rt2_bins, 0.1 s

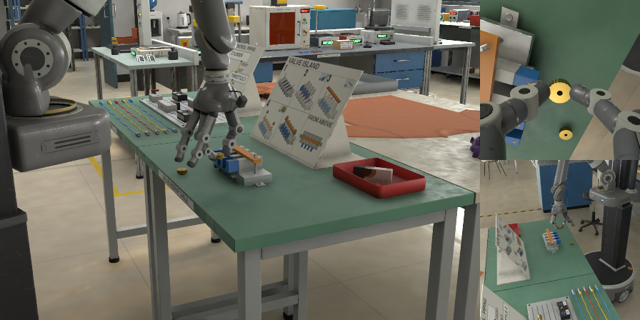R 519 23 894, 0 0 -100, -100 7 0, 21, tips 0 -23 176, 30 103 174, 0 21 178, -30 99 175. Camera -409 -1048 1289, 65 70 -29, 73 -69 -1

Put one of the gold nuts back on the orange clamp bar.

0 141 119 135 127 127 119 245 128 128 128 128 128 128 128 128 128 128 125 130
